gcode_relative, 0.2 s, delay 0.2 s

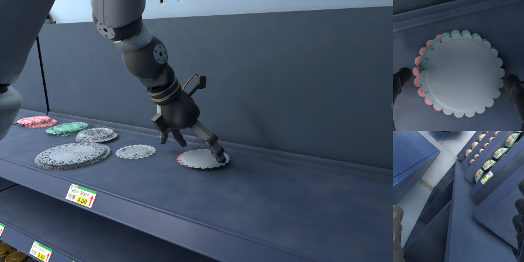R 410 37 1380, 0 0 -100, 0 100 0, 126, tips 0 -75 145, 23 74 147, 0 74 147, -23 74 147. L 401 583 1181, 47 24 -85, 44 -90 -1, 105, tips 0 62 145, 23 -100 132, 0 -61 147, -23 -103 129. Camera 239 -9 1406, 24 93 -29, 97 -26 -1

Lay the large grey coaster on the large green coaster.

T2 G91 G1 X-5.1 Y-2.3 Z24.7 A0.0 B0.0 C0.0 S126.1
T2 M100 (thumb) 0.0 3.8 1.0
T2 M100 (middle) 0.0 -5.7 0.0
